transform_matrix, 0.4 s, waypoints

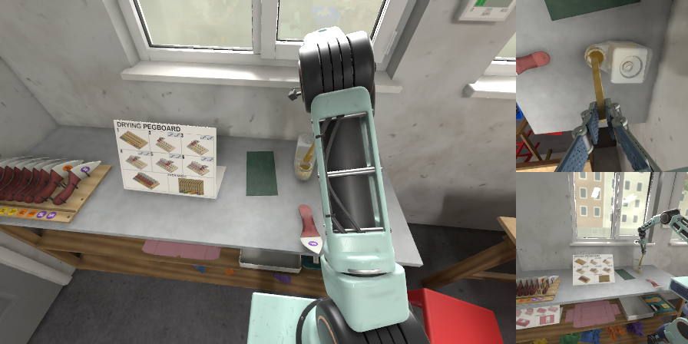R 662 -33 270, 6 -30 -95, 98 19 0, 13. Base. Head 6 49. Camera -2 144 762, 66 7 -75, 10 -99 0
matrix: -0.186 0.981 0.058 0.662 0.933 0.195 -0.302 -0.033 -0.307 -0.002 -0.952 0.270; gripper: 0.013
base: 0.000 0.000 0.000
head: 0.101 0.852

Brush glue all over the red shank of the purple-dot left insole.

matrix: -0.185 0.983 0.014 0.618 0.982 0.185 -0.047 -0.058 -0.049 0.005 -0.999 0.254; gripper: 0.009
head: 0.098 0.850
